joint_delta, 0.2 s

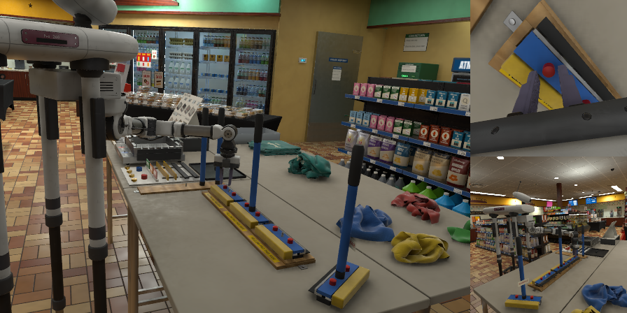R joints -38 80 89 95 100 92 -92, 765 -90 75, -1 1 -100, 58 -81 -1, 27. Torso joints 679. Base. Camera -419 -1160 583, 73 64 -24, 66 -74 6

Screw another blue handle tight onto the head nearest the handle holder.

R499528468498465527491519 B500500500
